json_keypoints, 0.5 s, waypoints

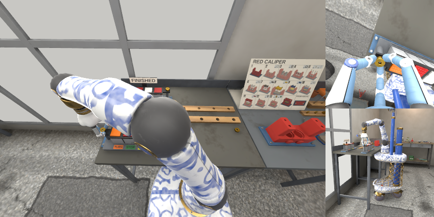R 280 430 972, -1 0 -100, -14 -99 0, 18, tips 0 -17 146, 16 7 146, -14 10 146. Base. Head 0 50. Camera 17 152 1440, 64 0 -77, 0 -100 0
{"arm": {"points": [281.1, 429.8, 1091.9, 283.0, 448.5, 971.9, 277.6, 410.9, 971.9], "thumb": [0.0, -16.7, 145.6], "index": [15.8, 6.7, 145.9], "middle": [-14.2, 9.6, 145.8]}, "base": [0.0, 0.0, 0.000], "head": [0.002, 0.874]}

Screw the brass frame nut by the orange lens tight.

{"arm": {"points": [281.0, 428.0, 1095.9, 277.9, 449.2, 975.9, 282.7, 406.2, 975.9], "thumb": [0.0, -19.7, 145.4], "index": [18.7, 8.2, 145.4], "middle": [-15.9, 10.9, 145.8]}, "base": [-0.1, -0.2, 0.000]}
